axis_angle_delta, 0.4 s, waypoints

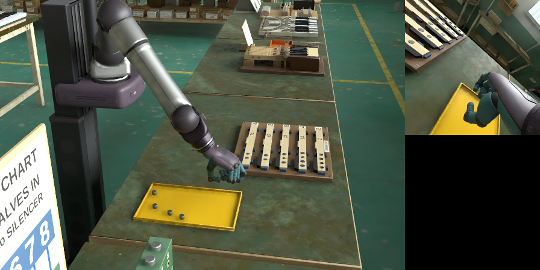R 529 -367 872, 0 0 -100, 100 4 0, 16, tips 17 25 106, 17 69 107, 6 44 74, -10 41 65, -22 39 60. Base. Camera 697 -1621 1621, -17 89 -42, 98 18 0

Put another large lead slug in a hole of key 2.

position: -8.7 -10.8 -0.6; rotation: 0.02 0.00 1.00 7.6; gripper: 1.6; thumb: 0.0 0.0 0.0; middle: 0.0 0.0 0.0; ring: 0.0 0.0 0.0; little: 0.0 0.1 0.0
